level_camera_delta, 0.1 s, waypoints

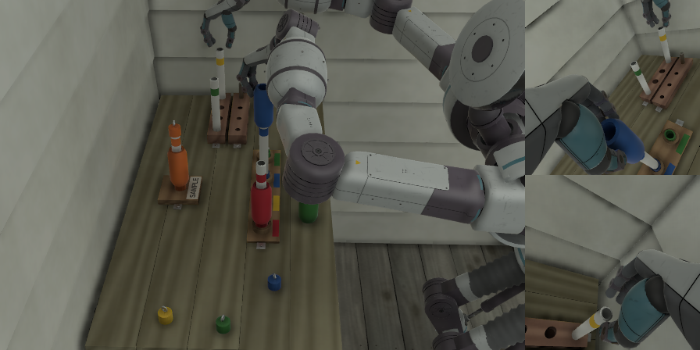R -149 984 2063, 0 100 0, -93 0 37, 43, tips 22 26 153, 33 90 155, 9 90 155. L -2 920 1610, 1 100 1, 85 0 -53, 48, tips 21 -22 153, 33 -90 155, 9 -90 154. Base. Camera 1240, 0 60 80, 100 0 0

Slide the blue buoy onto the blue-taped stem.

R500500500500500500501t500501500i500500500m500499500 L499521500500500500486t501486498i499507499m500506498 B501500500
